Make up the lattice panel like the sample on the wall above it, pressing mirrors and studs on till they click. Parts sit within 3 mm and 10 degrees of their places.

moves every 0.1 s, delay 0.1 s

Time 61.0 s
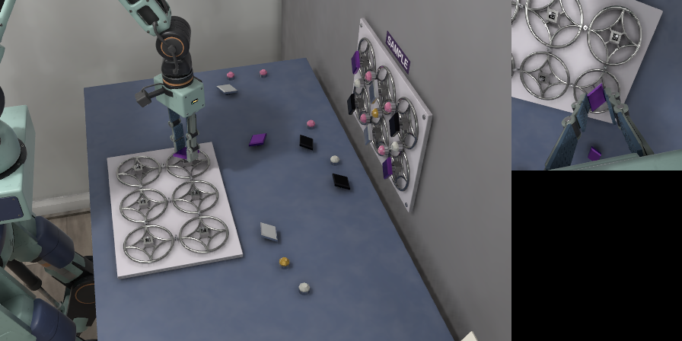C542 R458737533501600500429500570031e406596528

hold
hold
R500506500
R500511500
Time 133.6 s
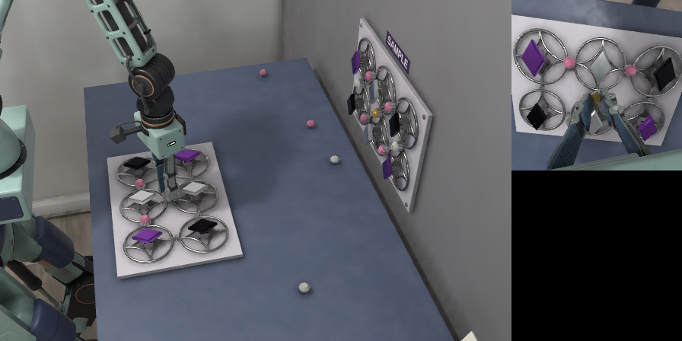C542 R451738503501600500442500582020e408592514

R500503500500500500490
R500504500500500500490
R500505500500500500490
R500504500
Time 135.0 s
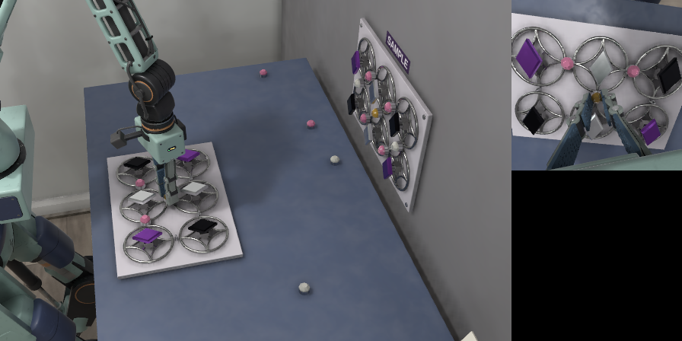C542 R451741503501600501442500582020e411594515

hold
hold
R500503500
R500500500
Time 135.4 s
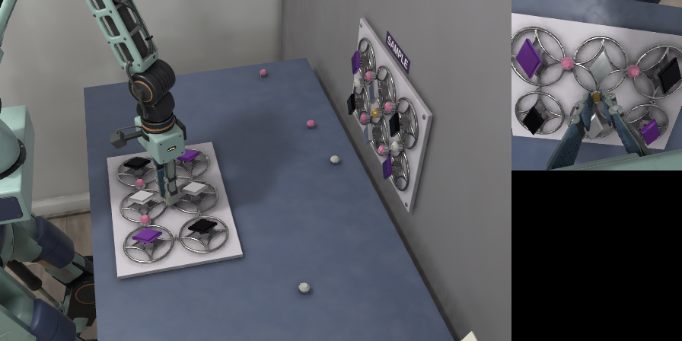C542 R451741503501600500442500582020e411594515

R500499500
hold
hold
R500499500500500500510
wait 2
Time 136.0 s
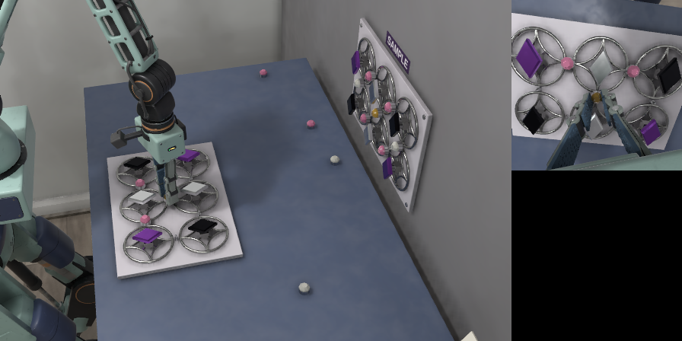C542 R451741503501600501442500582023e411594515

hold
R500492500
R500479500
R509474503500501500506
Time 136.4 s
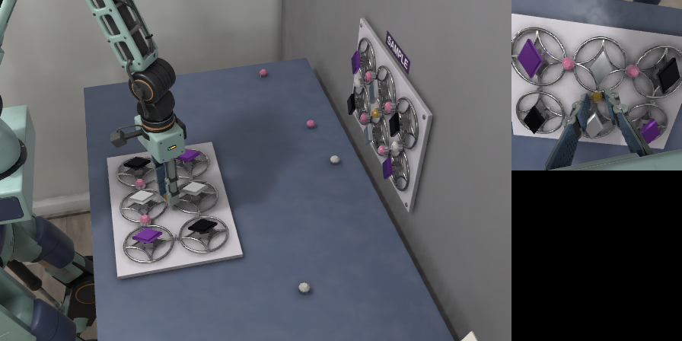C542 R451738503501600501442500582030e407591515

R526477510500503499500
R541486515500505499500
R549494519500506498500
R553500520501506498500
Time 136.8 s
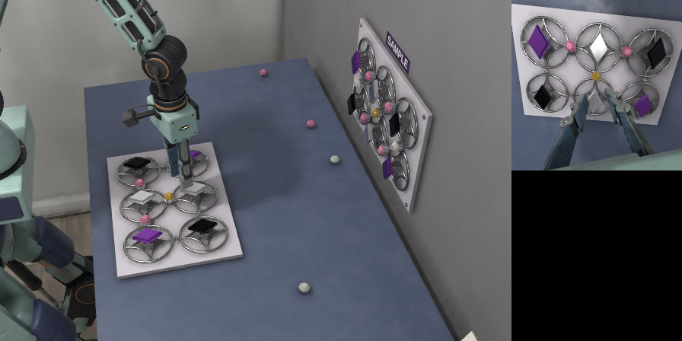C542 R463729507502600501447501585036e408593519

R554501521501506498500e525523518
R554501520501506497500e524524517
R555500521502507497500e524525515
R555500520502507497500
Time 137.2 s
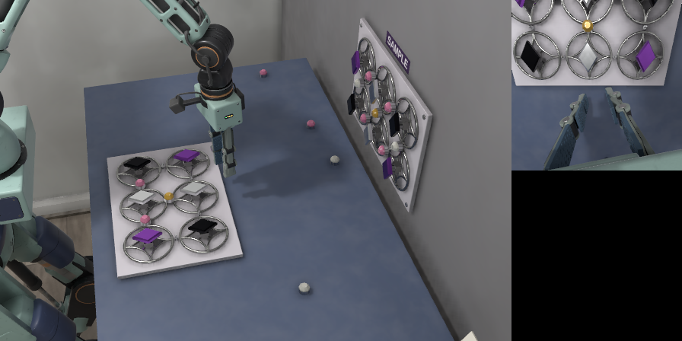C542 R487729516505600501455501589036e419604526

R555500520501506497500
R553501520501506497500
R554501520502506496500
R555501520502506496500
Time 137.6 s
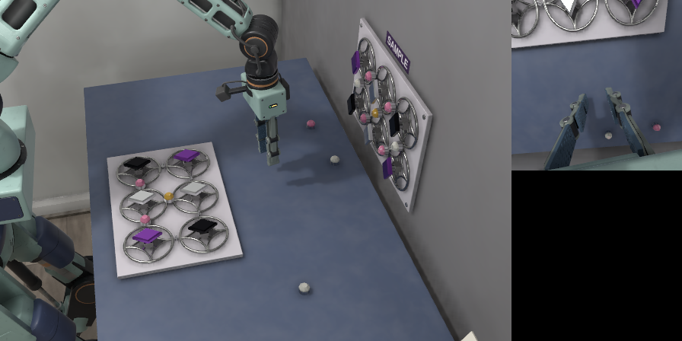C542 R510729525508600502464501593036e430618530

R554500520501506497500
R553504520501506497500e528545498
R553511518502506496500e530552493
R542517514502506497500
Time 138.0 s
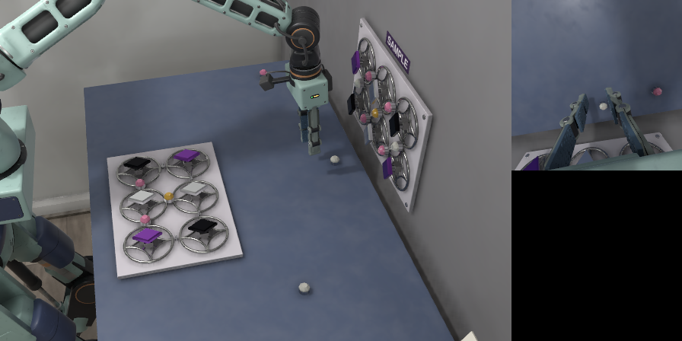C542 R533730534511599502472501596036e443638528

R524520508502504497500
R510516504501502498500
hold
R501502500
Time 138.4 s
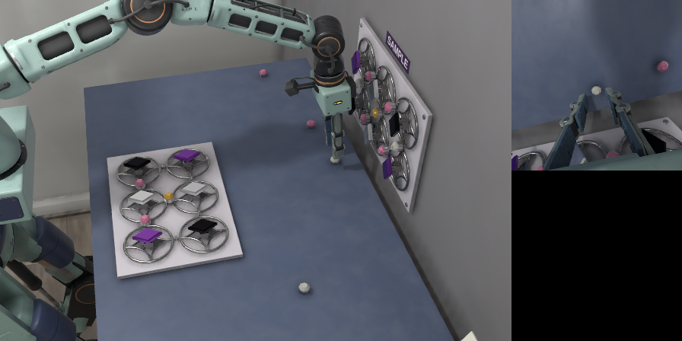C542 R542737537513599503477500597036e448648526

hold
hold
R501505500
R501511500
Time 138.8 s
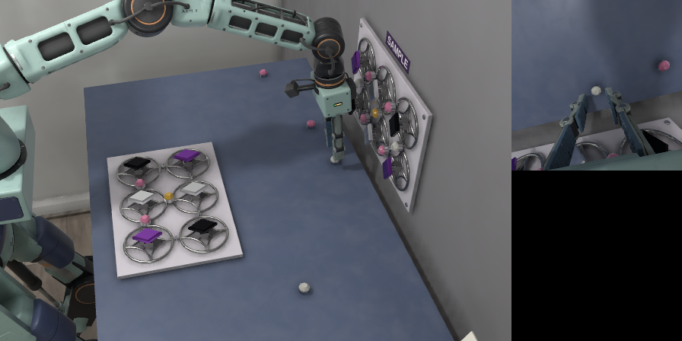C542 R542738537514599503477500597036e448648526

R500515499
R500515500
R500510500
R500506500
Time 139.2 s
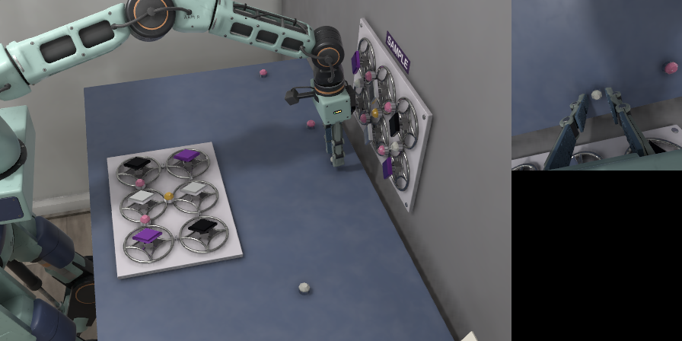C542 R542744537514599503477500597036e449651526

hold
hold
hold
R500500500500500499482
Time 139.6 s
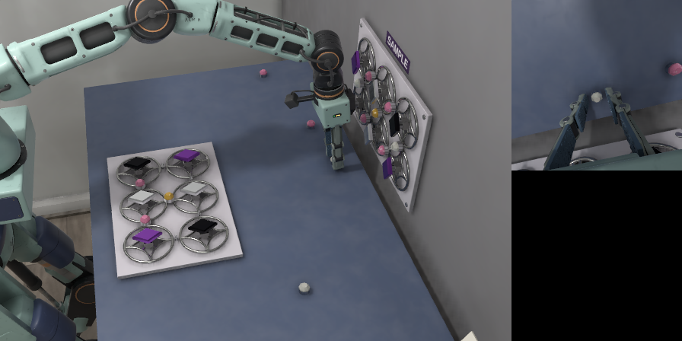C542 R542744537514599503477500597036e449652526

hold
hold
hold
hold
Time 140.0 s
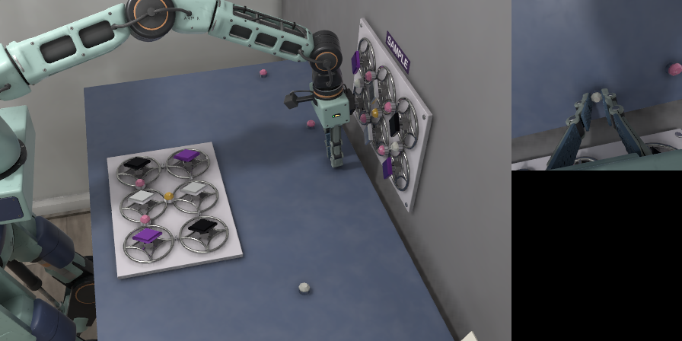C542 R542744537515599503477500597020e448651526

hold
R500500500500500500497
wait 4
R500491500
R499481500
R493468500
R483462499
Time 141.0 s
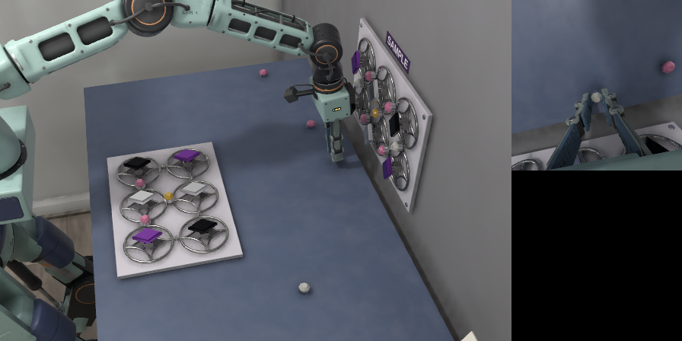C542 R541737537515599503477500597020e446645527

R467467498e472450515
R451480497500499501500e464448518
R443491496e461451515
R441497495e461456510
